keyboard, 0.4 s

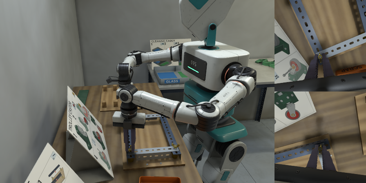R -71 648 1153, 0 100 0, 31 0 95, 14. L -41 647 855, 0 100 0, 99 0 -16, 14. Base. Camera 728, -1 41 91, 100 2 0

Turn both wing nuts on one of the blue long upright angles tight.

R> s1 e31 x14 L> e45 x14
